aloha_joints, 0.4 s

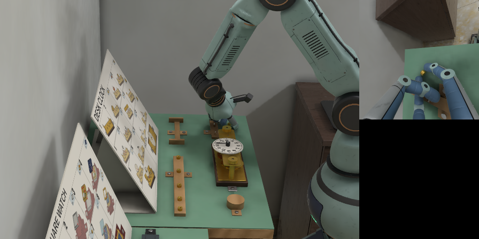R joints 19 22 123 -51 51 -32, 253 -272 823, -38 -55 -74, 42 61 -67, 32, tips 0 29 102, 18 10 150, -19 10 150. Torso joints 166. Base. Camera 470 1387 1687, -3 -89 -46, -100 2 4
[0.337, 0.382, 2.150, -0.885, 0.885, -0.564, 0.22, 0.000, 0.029, 0.102, 0.018, 0.010, 0.150, -0.019, 0.010, 0.150, 0.166, 0.000, 0.000, 0.000]

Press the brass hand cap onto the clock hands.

[0.373, 0.331, 2.158, -0.825, 0.844, -0.659, 0.24, 0.000, 0.029, 0.103, 0.020, 0.012, 0.149, -0.021, 0.012, 0.150, 0.166, 0.000, 0.000, 0.000]
